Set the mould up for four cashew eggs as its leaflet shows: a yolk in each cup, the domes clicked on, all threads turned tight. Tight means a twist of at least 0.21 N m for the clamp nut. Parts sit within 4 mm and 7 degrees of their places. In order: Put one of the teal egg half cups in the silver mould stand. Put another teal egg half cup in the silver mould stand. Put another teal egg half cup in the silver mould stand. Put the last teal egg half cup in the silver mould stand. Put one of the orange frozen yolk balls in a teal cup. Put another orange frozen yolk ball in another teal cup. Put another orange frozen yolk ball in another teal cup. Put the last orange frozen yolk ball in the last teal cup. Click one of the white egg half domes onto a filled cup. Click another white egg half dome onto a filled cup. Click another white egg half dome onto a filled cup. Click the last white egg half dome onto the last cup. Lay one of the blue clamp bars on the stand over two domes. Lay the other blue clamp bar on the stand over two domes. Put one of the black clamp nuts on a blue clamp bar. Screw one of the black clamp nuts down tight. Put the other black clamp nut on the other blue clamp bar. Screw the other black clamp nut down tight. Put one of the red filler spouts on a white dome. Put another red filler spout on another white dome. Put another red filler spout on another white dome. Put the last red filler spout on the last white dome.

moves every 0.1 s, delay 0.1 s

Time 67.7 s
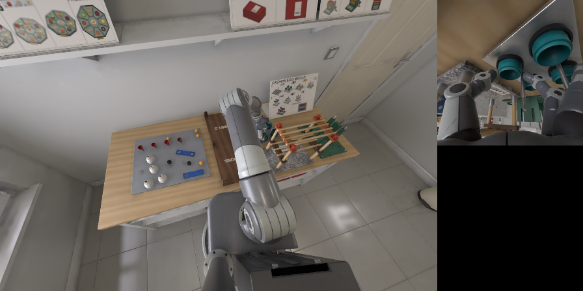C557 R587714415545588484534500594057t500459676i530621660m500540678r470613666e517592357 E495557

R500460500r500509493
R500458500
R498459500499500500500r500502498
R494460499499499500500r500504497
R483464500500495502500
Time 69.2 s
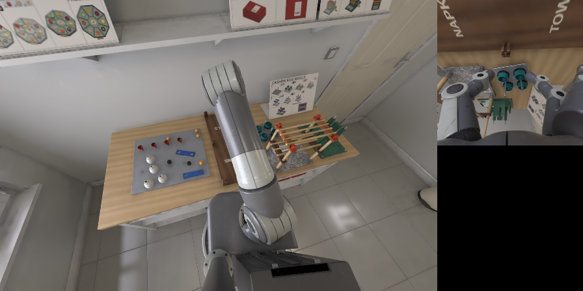C557 R538688415530595506480501598063t500456676i530625656m500542678r470625657e504559336 E495557

R451509501498484507500e497498497
R451509501498484507500e498500499
R450509501498484506500e499503501
R450509501498484505500
R451510501497484505500
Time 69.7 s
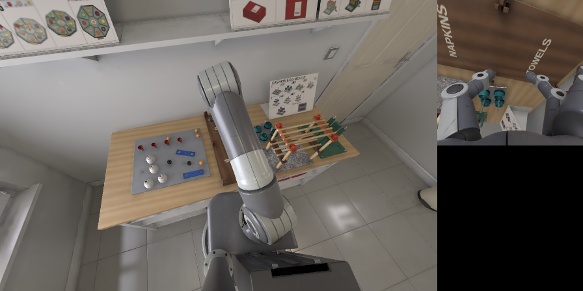C557 R510693416517598509450501587063t500456676i530625656m500542678r470625657e502560336 E495557

R451509501496484506500
R452509501496485506500
R451509502496485505500
R450510501496484505500
R451510502496484505500
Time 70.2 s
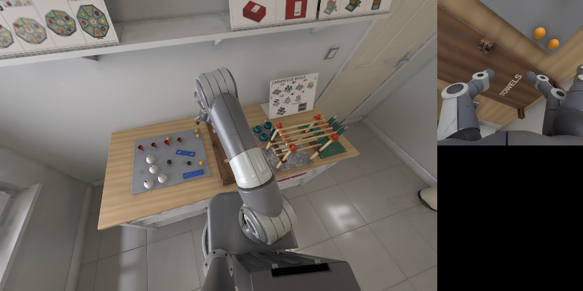C557 R482698417506600505426501567063t500456676i530625657m500542678r470625657e499568340 E495557

R456509502496485504500
R466510501497489503500
R478511500498493502500
R489507500
hold
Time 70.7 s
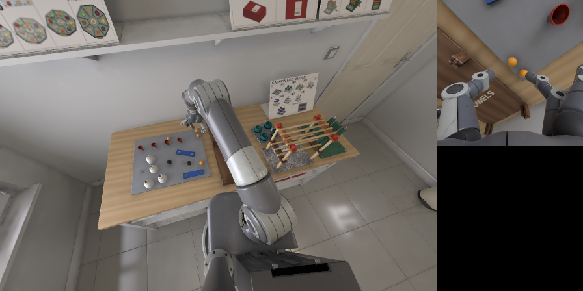C557 R463704417501600499413501550063t500456676i530625657m500542678r470625657e496578344 E495557

hold
hold
R500507500t500504500m500496500
R500514500t500511500m500488500
R501520500t500503500i500498501m500495499r500499501
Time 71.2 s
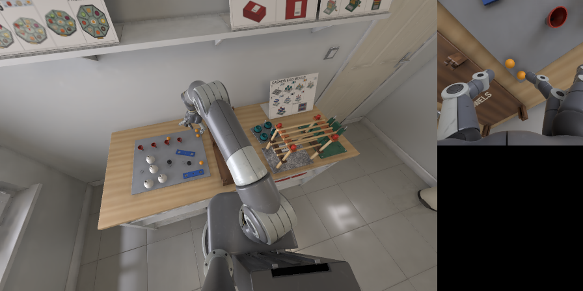C557 R462706417500600500413501550060t500457676i530625657m500541678r470625657e496580345 E495557

R500522500t500502500i500500501m500498500r500500501
R500523500t500505500m500496500
R500522500t500505500
R500518500
R500512500
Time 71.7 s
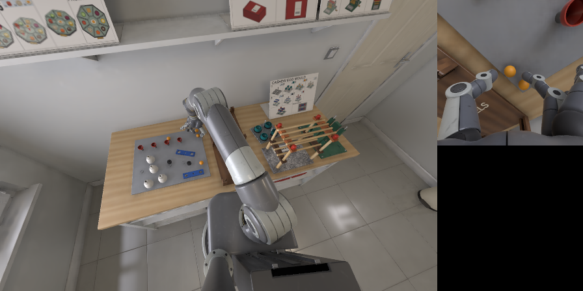C557 R463718417501600499413501550044t500465676i530625657m500532678r470624658e495588347 E495557

R500506500t500505499i500496503m500492498r500499501
Rt500502500i500500501m500497500r500501499
Rt500505499i500497503m500492498r500499501
Rt500500501i500502498m500504501r500502498
Rt500503501m500498501
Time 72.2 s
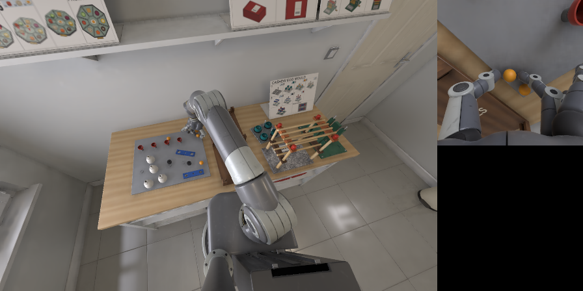C557 R462720417500600500413500550033t500469675i530623659m500525677r470623659e495589348 E495557

Rt500504500i500502498m500498501r500502498
Rt500505500
Rt500505500m500495500
Rt500505500m500495500
Rt500505500m500495500
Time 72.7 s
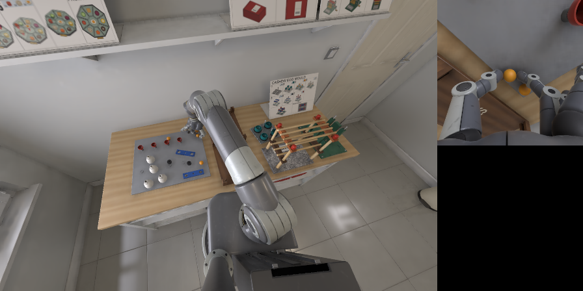C557 R462720417500600500413500550025t500474676i530625657m500523678r470622659e495589348 E495557

Rt500501499m500498499
Rt500504498i500496504m500493497r500499500
R501498500t500505498i500493506m500491496r500495504
R501491500i500493506r500492507
R501482500i500492506r500493505
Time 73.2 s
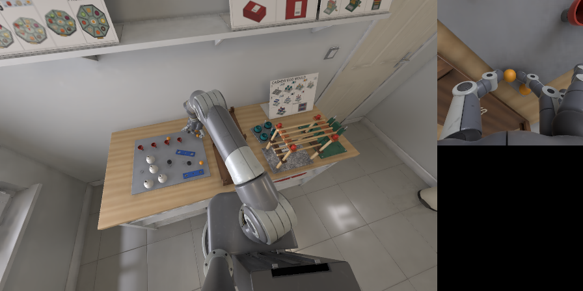C557 R463719417500600500413500550023t500475676i530619662m500521677r470615665e495587347 E495557

R507472501t500506499i500492506m500492498r500495504
R515466503i500492506r500496503
R527466505i500492505r500494504
R537469507i500492505r500496502e518475497
R542472508t500505498i500492505r500499501
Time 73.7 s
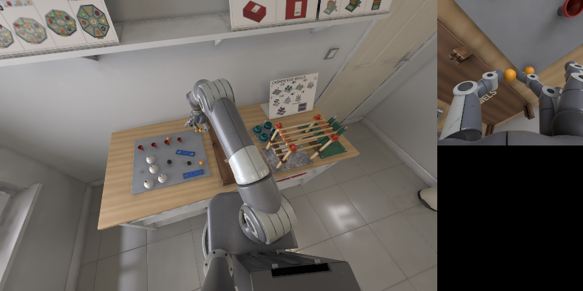C557 R474702419500600500413500550023t500475676i530608670m500522678r470607671e502574345 E495557

R543475508i500492505r500498501
R546479509i500492504r500496502
R548483509r500497502
R549487509i500496502r500497502
R550490509i500496502r500497502
